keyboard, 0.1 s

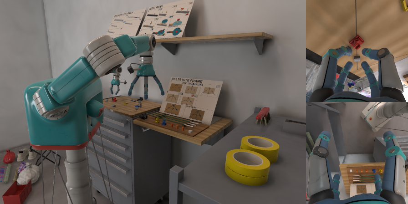R -30 162 837, 0 100 0, -2 0 100, 126, tips 0 -73 123, 72 0 123, 0 72 123, -72 0 123. L -354 335 1733, -15 99 -7, 79 7 -61, 33, tips 0 23 123, 23 0 124, 0 -23 123, -23 0 123. Base. Camera 431, 0 24 97, 100 0 0

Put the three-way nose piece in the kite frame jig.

L> d2 r1 s4 z19 thumb 0 8 1 index 8 0 0 middle 0 -8 0 ring -7 0 0
